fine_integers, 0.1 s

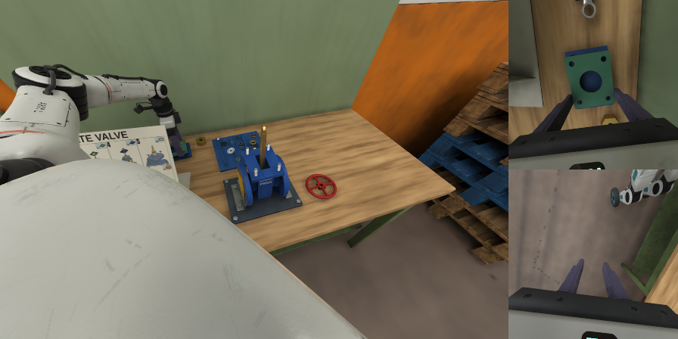R 381 -588 1128, 0 0 -100, 40 92 0, 45. L 364 696 817, 0 0 -100, 49 87 0, 99. Base. Head 40 49. Camera 130 51 1332, 50 43 -75, 64 -76 0
38133,-58758,112786,6430,30705,-2,4544,36441,69630,81686,7891,30400,51,9920,0,0,0,7004,8502

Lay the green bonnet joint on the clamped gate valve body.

38110,-58780,112781,6429,30703,3,4544,37014,68758,84706,7291,30547,35,9600,-25,0,0,6996,8501
